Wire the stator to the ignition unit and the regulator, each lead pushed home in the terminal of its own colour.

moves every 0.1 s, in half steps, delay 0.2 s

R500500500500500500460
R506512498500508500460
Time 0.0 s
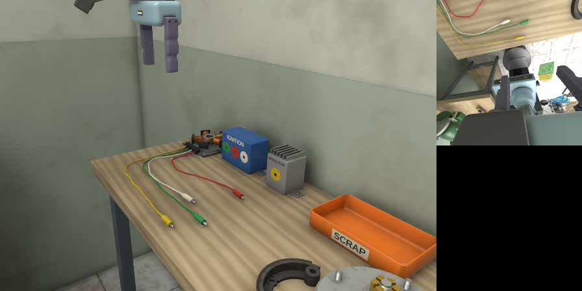C522 R477526396499600500556500417072e412452354

R515534494500522500460
R528562488500542500462
R538582486500558500500
R541596485500566500500
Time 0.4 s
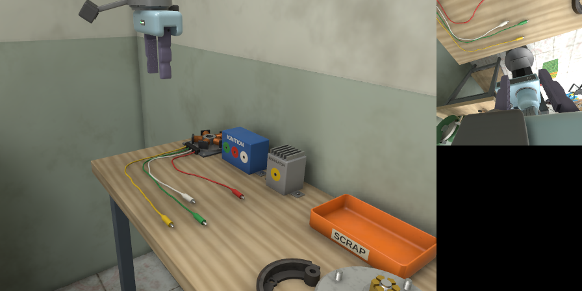C522 R480533395499600500542500409031e414453357

R541598485500566500500
R539600483499566498500
R539598483499566498500
R538600486500568500500
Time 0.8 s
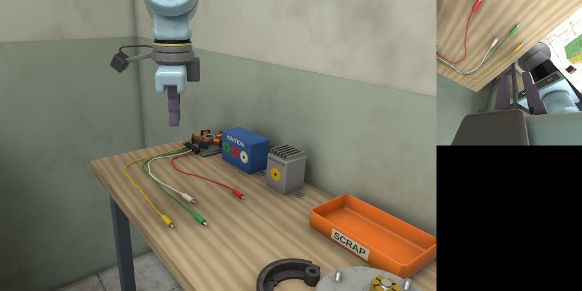C522 R489554391499600500493500400021e425459368

R536602486500568500500
R530596488499568498500
R522586490499568498500
R513564494501558498500
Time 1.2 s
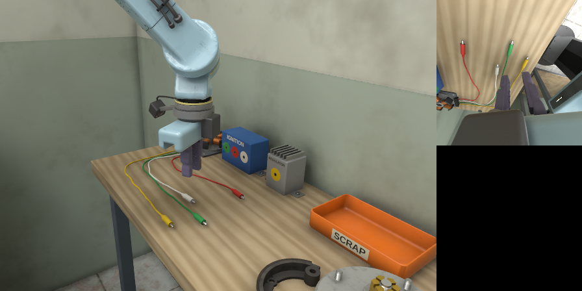C522 R496576389499600500444499417021e438470380

R506542498501542498500
R500522500500526500500
hold
R502500499500502500500
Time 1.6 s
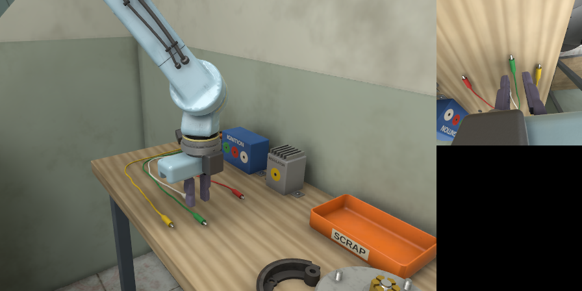C522 R498586388500600500420500441021e442476386

hold
R500500500
R498508501e500506508
R499518502
R501530504
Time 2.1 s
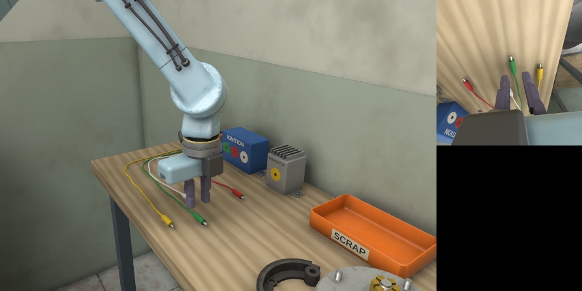C522 R498587388500600500419500441021e442477387

R501538502
R500536500
R500524500
R500512500
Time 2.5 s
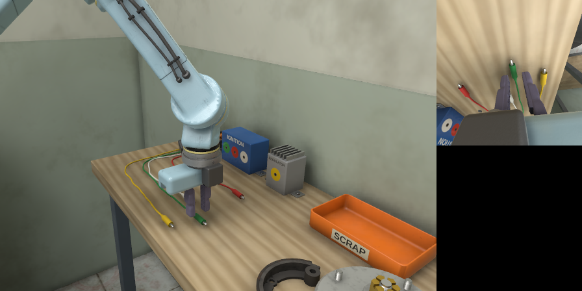C522 R498593388500600500419500441021e446481389

hold
hold
R500500500500500500479
hold
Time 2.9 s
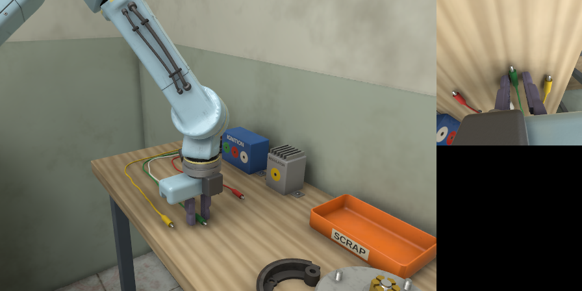C522 R498596388500600500419500441021e447482389

hold
hold
hold
hold
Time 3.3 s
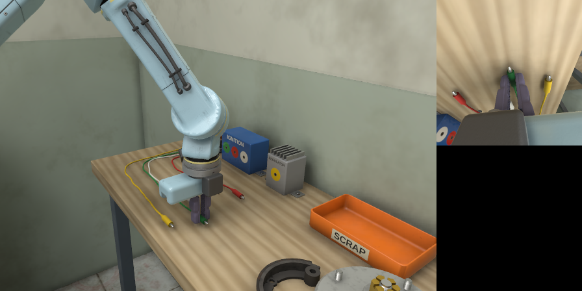C522 R498596388500600500419500441010e447482389

hold
R499488502
R498468509
R494454531500492500500
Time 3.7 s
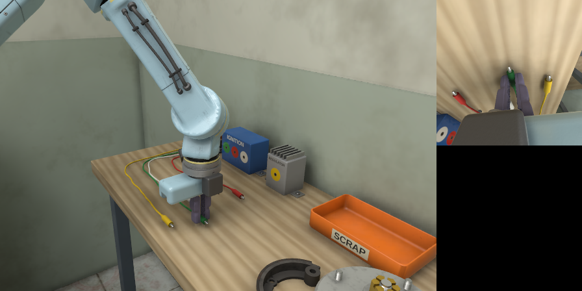C522 R498596388500600500419500441009e446481389

R491450560500478500500
R489458582500460500500
R489472592500442500500
R492484595500434500500
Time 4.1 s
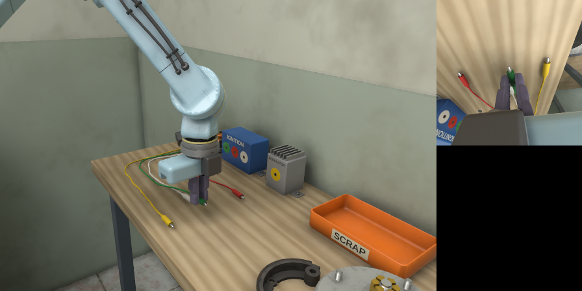C522 R497586397500600500426500433009e439477390

R493492597500432500500
R495498597500432500500
R499502598500432500500
R503508596500432500500
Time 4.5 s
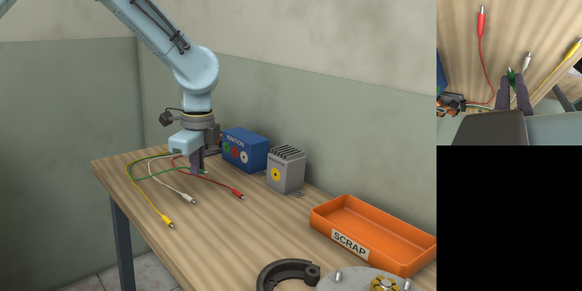C522 R495583418500600500467500406009e438480394

R509512595500432500500
R517514587500434500500
R524516574500432500500
R525514553502440499500
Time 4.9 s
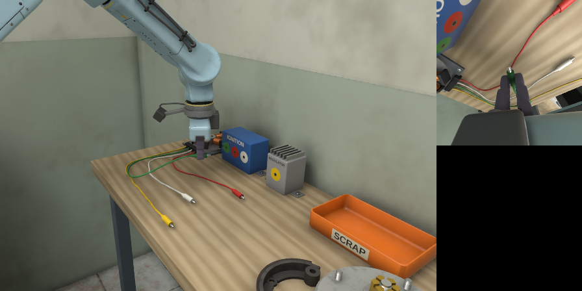C522 R496584439500600499518499402009e442489400

R521510532502456499500
R512506513500474500500
R505504505500490500500
hold
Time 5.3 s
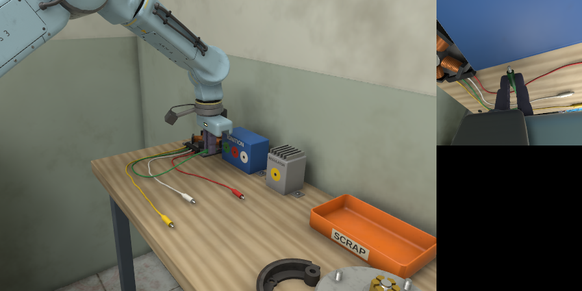C522 R500587448500600500553500415009e447495402

hold
R502500499
R511498503
R521500509
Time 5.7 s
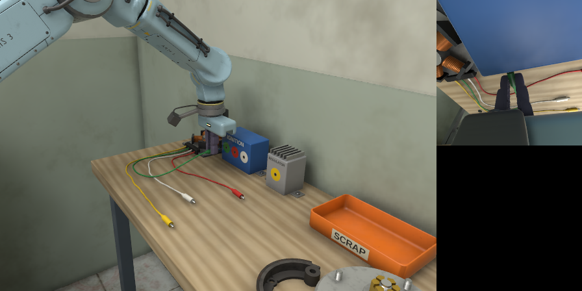C522 R501587449500600500556500417009e448496402

R522500511
R517500510
R515500508
R515502508
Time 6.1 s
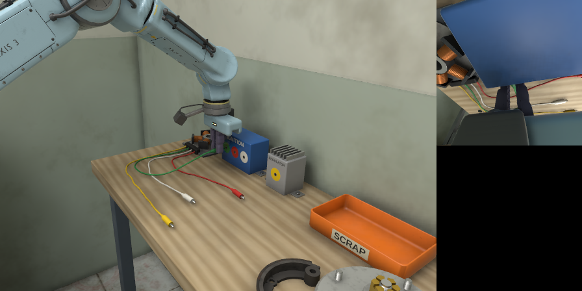C522 R505587451500600500556500417009e451500403

R515500510
R518500512
hold
hold
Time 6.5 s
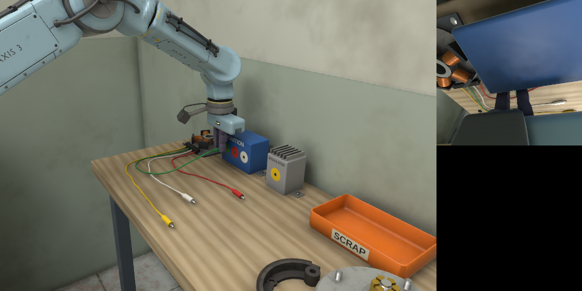C522 R507587452499600499556500417009e452503404

hold
R504500501
R498500499
R497500497
hold
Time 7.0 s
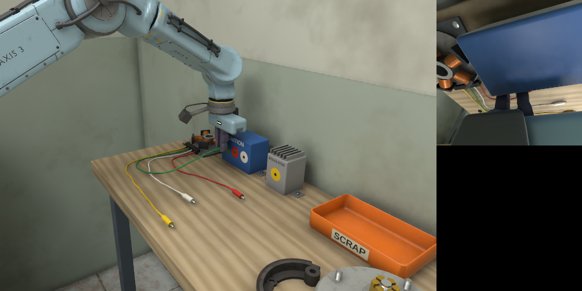C522 R507587452499600500556500417009e452502403

R498500499500500500500
hold
R500500500
hold
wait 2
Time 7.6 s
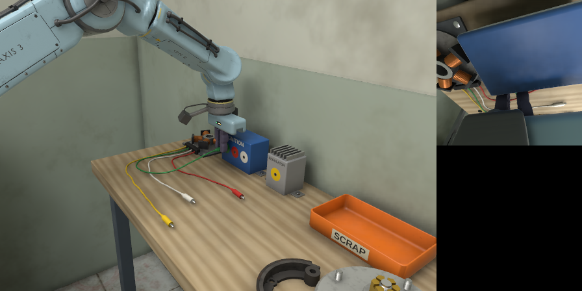C522 R507587452500600500557500418009e452502403

R499500498500500500512
hold
hold
R500500500
R500498500
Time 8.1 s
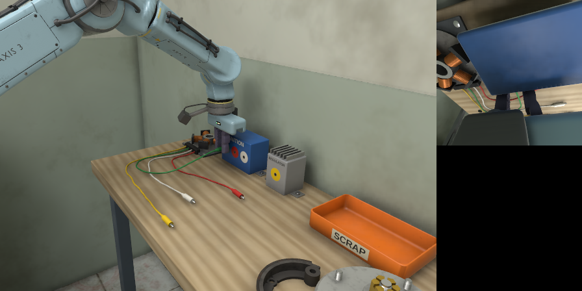C522 R507587452500600501557500418022e452502403

R498488501
R494476502
R490460492500510500500
R492452477500524500500
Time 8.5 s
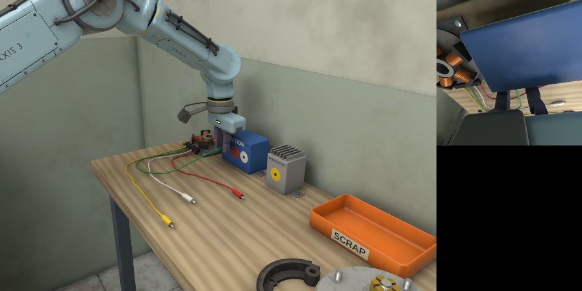C522 R506585452500600500557500417022e451500403

R499460459500540500500
R506476445500554500500
R513488439500560500500
R516494438500560500500
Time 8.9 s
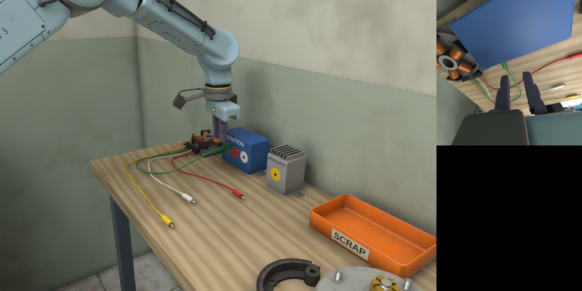C522 R506577444500600500531500405022e447492399

R520502437500560500500
R520504437500560500500
R521508439501560502500
R523510438501562502500
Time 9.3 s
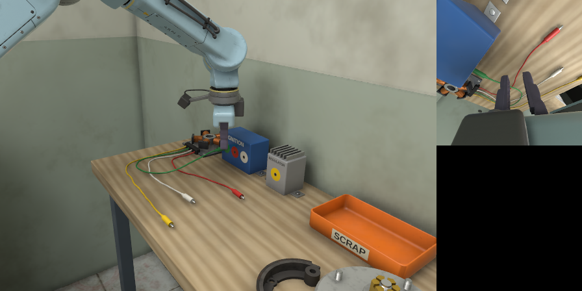C522 R510577431501600500486500401022e447488396

R523516438500560500500
R522520442500560500500
R520526451500560500500
R516530460500560500500
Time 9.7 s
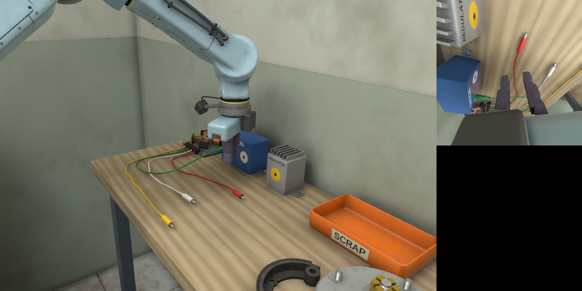C522 R515580418500600500443500418022e448488394

R508526477500548500500
R503518489500536500500
R501512496500520500500
R500504500500508500500
